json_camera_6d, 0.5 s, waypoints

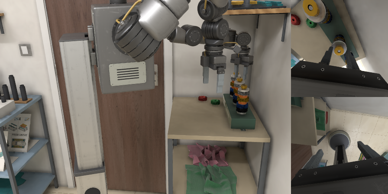R 255 -46 1029, 4 94 35, 20 34 -92, 110. L 526 -114 1496, 4 93 35, 62 25 -74, 41. Base. Camera 670, -4 -94 -35
{"right": {"position": [0.255, -0.046, 1.029], "rotation": [0.978, -0.109, 0.177, 0.204, 0.335, -0.920], "gripper": 0.110}, "left": {"position": [0.526, -0.114, 1.496], "rotation": [0.783, -0.250, 0.570, 0.621, 0.255, -0.741], "gripper": 0.041}, "base": [0.000, 0.000, 0.000]}

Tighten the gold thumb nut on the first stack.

{"right": {"position": [0.255, -0.046, 1.029], "rotation": [0.978, -0.109, 0.177, 0.204, 0.336, -0.920], "gripper": 0.110}, "left": {"position": [0.511, -0.156, 1.512], "rotation": [0.811, -0.244, 0.532, 0.585, 0.332, -0.740], "gripper": 0.041}, "base": [0.000, 0.000, 0.000]}
